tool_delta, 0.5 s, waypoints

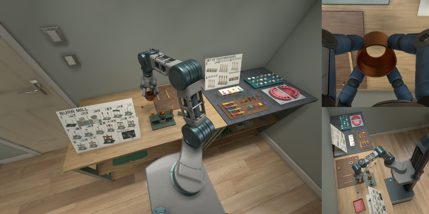R -78 538 578, 1 100 -1, -88 1 48, 54, tips 0 -36 157, 37 0 158, 0 37 157, -36 0 157. Base. Head -15 50. Camera 1562, 0 77 64, 100 0 0

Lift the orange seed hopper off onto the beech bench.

R488532616499500500485t500508497i486500495m501486496r511500496 B500500500
